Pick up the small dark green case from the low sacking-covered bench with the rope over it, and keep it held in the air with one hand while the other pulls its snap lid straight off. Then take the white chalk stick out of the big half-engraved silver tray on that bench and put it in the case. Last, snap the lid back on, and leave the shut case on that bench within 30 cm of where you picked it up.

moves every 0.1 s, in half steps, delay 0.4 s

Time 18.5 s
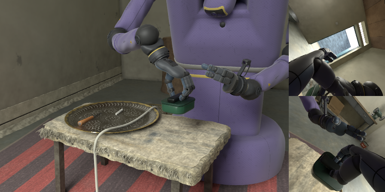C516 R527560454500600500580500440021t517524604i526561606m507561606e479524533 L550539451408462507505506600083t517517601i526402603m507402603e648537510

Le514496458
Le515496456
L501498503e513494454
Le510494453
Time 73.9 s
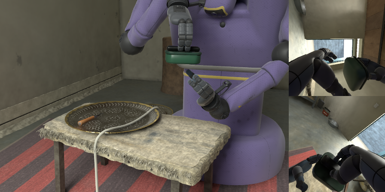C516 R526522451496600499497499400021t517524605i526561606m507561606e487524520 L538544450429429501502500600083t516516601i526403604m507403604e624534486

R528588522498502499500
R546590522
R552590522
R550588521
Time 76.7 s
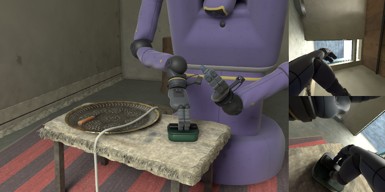C516 R534587463500600500496500400027t517521605i526564606m507564606e500535553 L555539451429429501502500600083t516516601i526403604m507403604e645535486

R492422516t500494501i500504501m500504501 L551482506
R488420530t500495501i500504501m500504501e471490511 L532488504
R484422537t500495500i500506500m500506500 L516494501
R484430537t500496500i500505500m500505500
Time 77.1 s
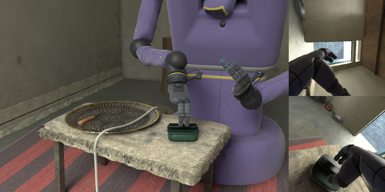C516 R533578463500600499496499400046t517510605i526571606m507571606e499534554 L570535452429429501502500600083t516516601i526403604m507403604e661533487

R486448529
R492468518t500498500
R497484509
hold
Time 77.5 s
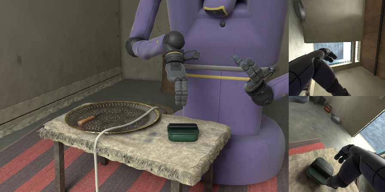C516 R530561470500600499496499400058t517504606i526577606m507577606e493532558 L575534453429429501502500600083t516516601i526403604m507403604e665531487

hold
hold
hold
hold
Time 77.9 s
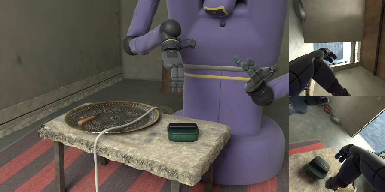C516 R529557473500600500496500400061t516502606i526579607m507579607e492531559 L575534453429429501502500600083t516516601i526403604m507403604e665531487

R501498498
hold
hold
hold
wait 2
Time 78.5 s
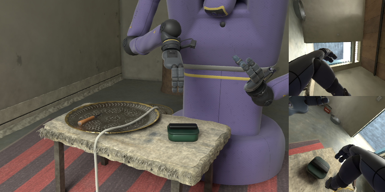C516 R529557472500600500496500400061t516502606i526579607m507579607e492531559 L575534453429429501502500600083t516516601i526403604m507403604e665531487

hold
hold
hold
hold
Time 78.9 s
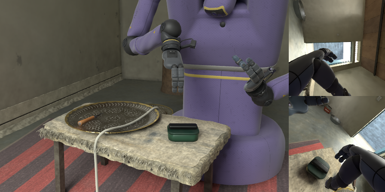C516 R529557472500600500496500400061t516502606i526579607m507579607e492531559 L575534453429429501502500600083t516516601i526403604m507403604e665531487

hold
hold
hold
hold
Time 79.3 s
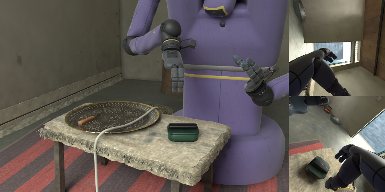C516 R529557472500600500496500400061t516502606i526579607m507579607e492531559 L575534453429429501502500600083t516516601i526403604m507403604e665531487

done
